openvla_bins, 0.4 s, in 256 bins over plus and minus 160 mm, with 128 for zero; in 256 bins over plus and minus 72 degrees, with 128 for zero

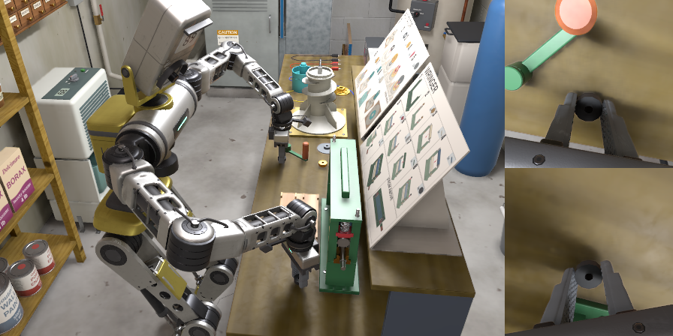R 120 278 1212, 5 81 58, -40 -51 76, 28. L 104 -39 1675, 4 82 57, -12 57 -81, 28. Base. Camera 949, -3 -82 -57

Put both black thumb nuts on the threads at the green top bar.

108 72 84 126 96 106 55 124 96 69 127 108 115 55 128 128 128
